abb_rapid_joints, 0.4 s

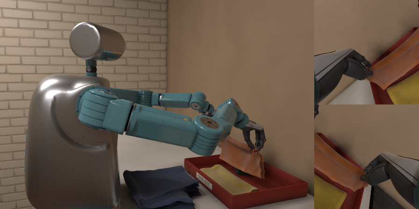R joints 79 16 -67 69 30 -67 52, 697 -101 195, 21 0 -98, 98 -1 21, 1, tips 16 38 124, 19 54 125, 5 53 125. L joints 86 22 -80 70 40 -60 57, 701 126 195, 21 0 -98, -98 0 -21, 1, tips 16 -39 125, 24 -55 126, 3 -53 125. Torso joints 325. Base. Camera -23 -958 520, 32 94 -14, 95 -33 1
T_ROB_R: MoveAbsJ [78.9,16.4,-66.9,69.2,30.1,-67.0,52.2], vmax, fine, tool0;
T_ROB_R: g_MoveTo 1.2;
T_ROB_R: Set_thumb [15.6,37.5,124.1];
T_ROB_R: Set_index [19.0,54.4,125.0];
T_ROB_R: Set_middle [5.0,53.0,125.1];
T_ROB_L: MoveAbsJ [86.3,21.7,-80.4,69.8,39.5,-60.5,57.2], vmax, fine, tool0;
T_ROB_L: g_MoveTo 0.7;
T_ROB_L: Set_thumb [16.4,-38.7,124.6];
T_ROB_L: Set_index [23.9,-55.4,125.8];
T_ROB_L: Set_middle [3.2,-53.3,125.0];
Set_torso [325.3];
Set_base [0.0,0.0,0.0];

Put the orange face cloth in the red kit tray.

T_ROB_R: MoveAbsJ [77.2,12.6,-68.2,58.4,26.3,-57.1,52.2], vmax, fine, tool0;
T_ROB_R: g_MoveTo 0.0;
T_ROB_R: Set_thumb [18.9,67.1,110.4];
T_ROB_R: Set_index [19.2,35.3,115.9];
T_ROB_R: Set_middle [4.6,43.7,120.6];
T_ROB_L: MoveAbsJ [83.1,17.3,-80.8,59.2,35.1,-51.7,56.7], vmax, fine, tool0;
T_ROB_L: g_MoveTo 0.0;
T_ROB_L: Set_thumb [19.1,-68.6,109.9];
T_ROB_L: Set_index [19.4,-35.0,115.8];
T_ROB_L: Set_middle [4.4,-44.2,120.3];
Set_base [-0.1,0.1,0.0];
